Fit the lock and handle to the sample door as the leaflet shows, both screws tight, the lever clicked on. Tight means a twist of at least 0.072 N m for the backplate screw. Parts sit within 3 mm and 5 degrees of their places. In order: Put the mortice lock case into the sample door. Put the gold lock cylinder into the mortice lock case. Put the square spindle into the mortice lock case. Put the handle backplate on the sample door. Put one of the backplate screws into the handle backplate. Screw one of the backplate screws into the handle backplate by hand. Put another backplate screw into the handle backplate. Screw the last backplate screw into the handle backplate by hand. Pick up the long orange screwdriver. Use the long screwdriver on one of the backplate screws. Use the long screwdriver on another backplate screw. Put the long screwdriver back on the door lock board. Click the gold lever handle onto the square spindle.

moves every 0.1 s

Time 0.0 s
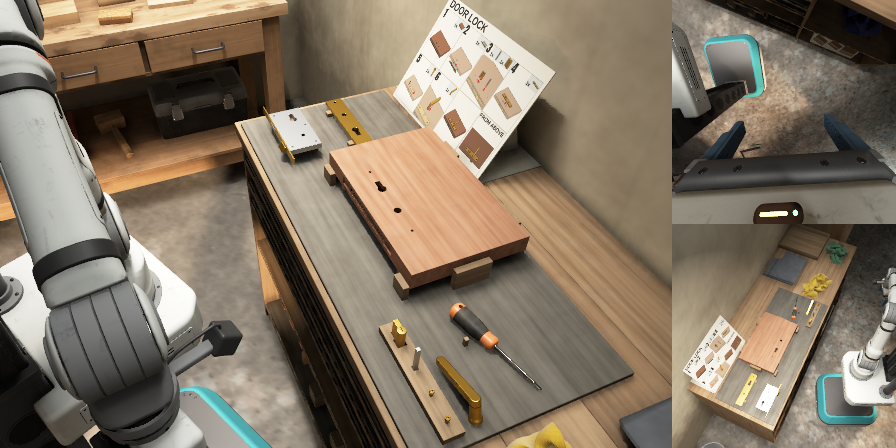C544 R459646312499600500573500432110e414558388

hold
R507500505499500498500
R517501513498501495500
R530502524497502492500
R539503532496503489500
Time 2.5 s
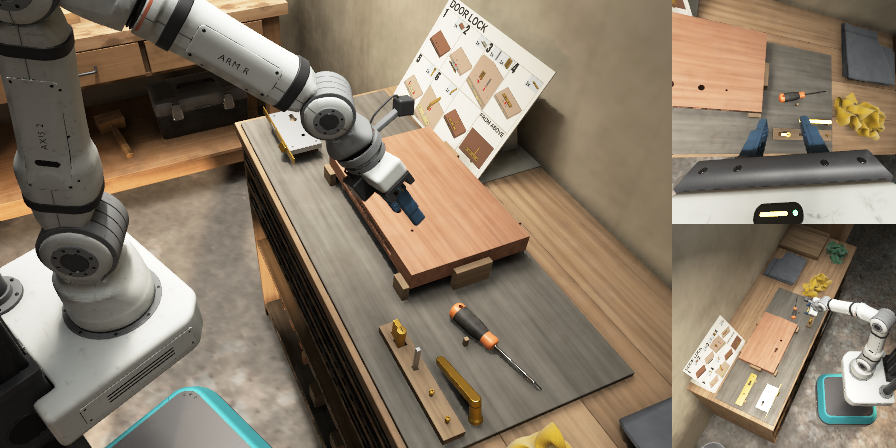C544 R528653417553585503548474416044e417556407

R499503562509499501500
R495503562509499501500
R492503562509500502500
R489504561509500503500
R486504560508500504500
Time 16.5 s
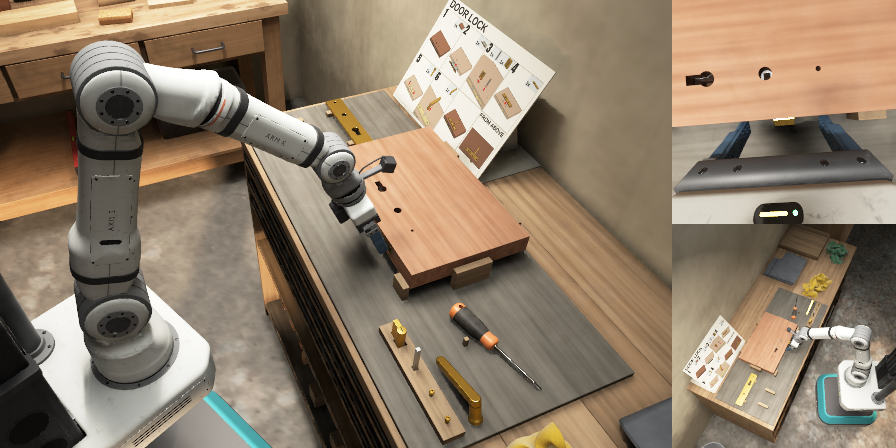C544 R518707456535593514538500408095e428599417

R494479493
R493474481501500498500
R495478469501500498500
R500486457501500497500
R504492449501500496460
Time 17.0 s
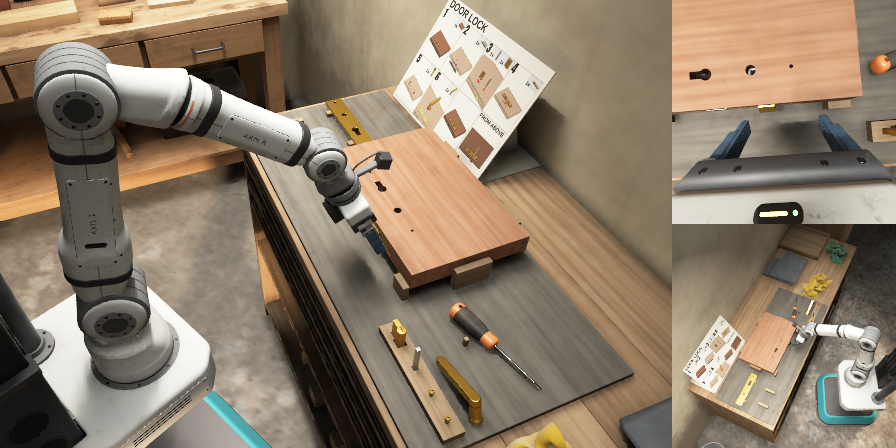C544 R515697445538591516538500408095e417596411

R505496445502501495460
R506495444502501495460
R505495445501500496463
R506496445501500496500
R505497445501500495500
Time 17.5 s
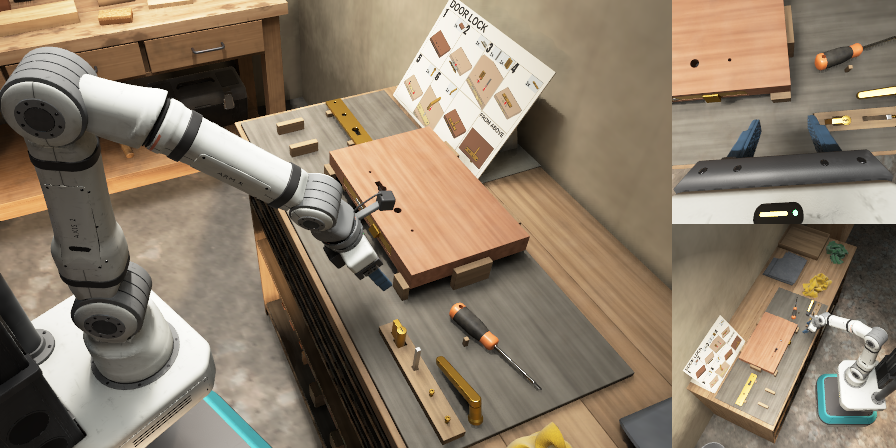C544 R518694418544588519538500408060e412596407

R505497446501500495500
R508501452501500496500
R510506462501501497500
R512513478
R511516491500500499500
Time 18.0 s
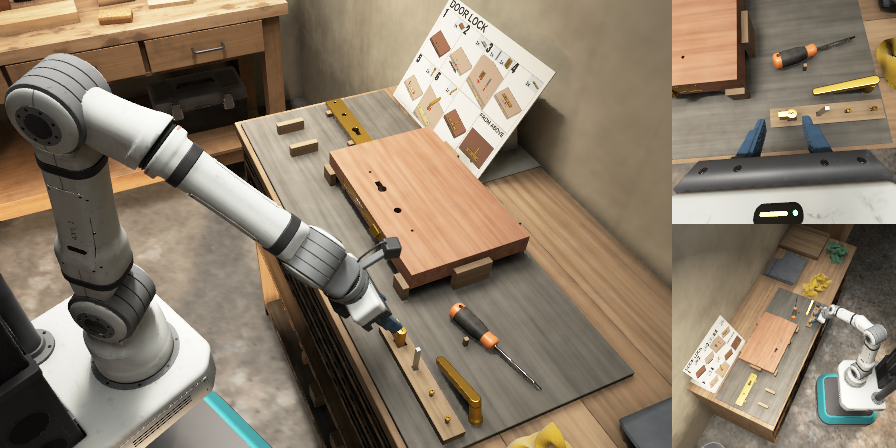C544 R522696397550584521538500407050e417596403

R508512499
hold
hold
hold
hold
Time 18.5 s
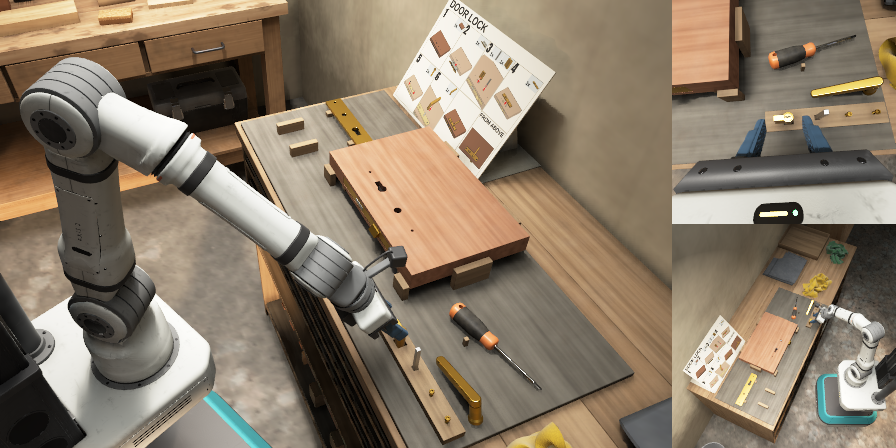C544 R524699397550584521538500408050e420597403

R505508503
R509516505
R511519506
R508514504
R505507502
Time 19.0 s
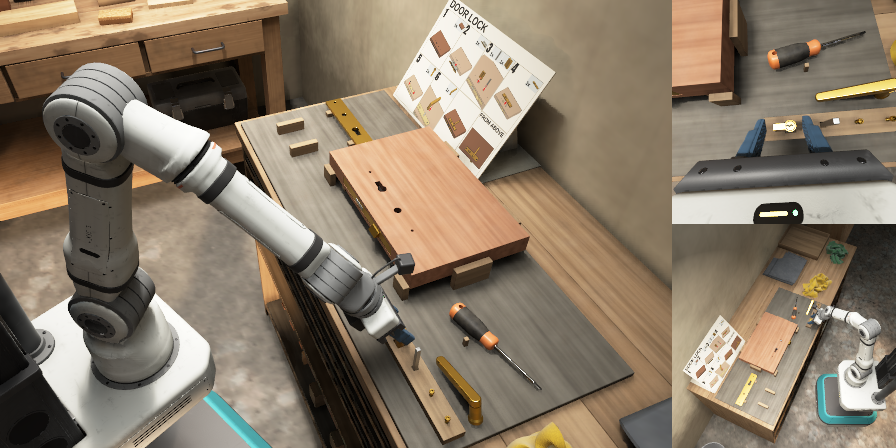C544 R528706399550584521538500408050e427598402

hold
R500500500
R499500500500500500460
R500500500500500500460
R500500500500500500460
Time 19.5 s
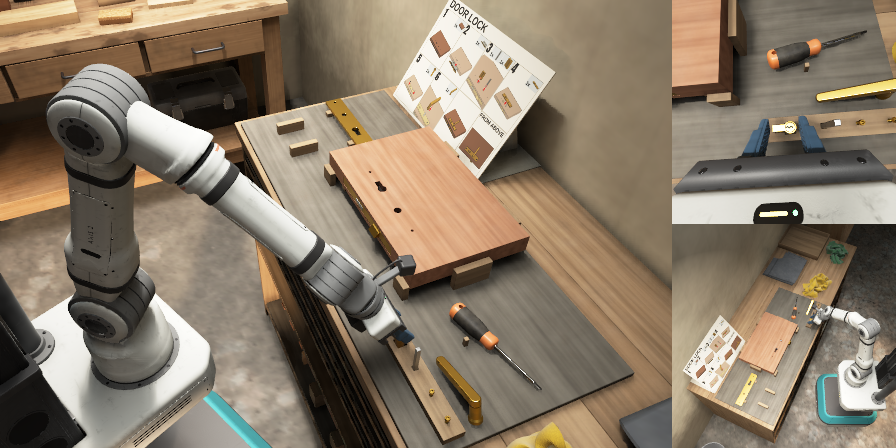C544 R528706399550584521538500408040e428599401

R500499500500500500460
hold
hold
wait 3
R500488501
R500476504
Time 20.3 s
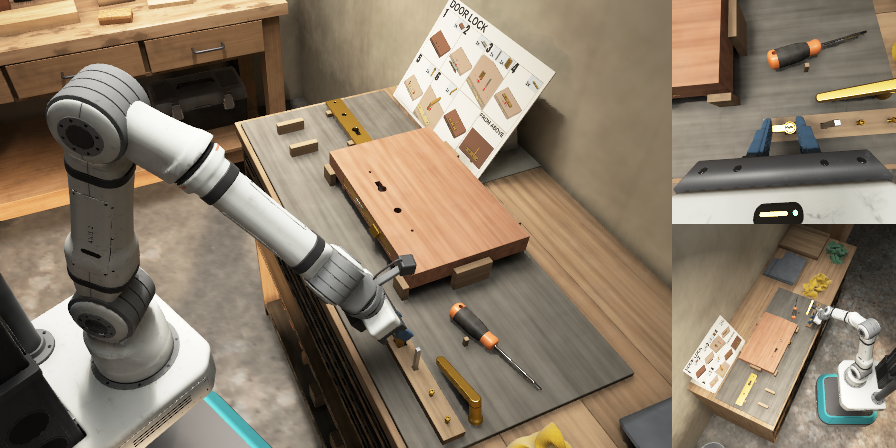C544 R528705399550584521538500408032e427598402

R499465516
R498463529
R498464541
R498468547
R498473551
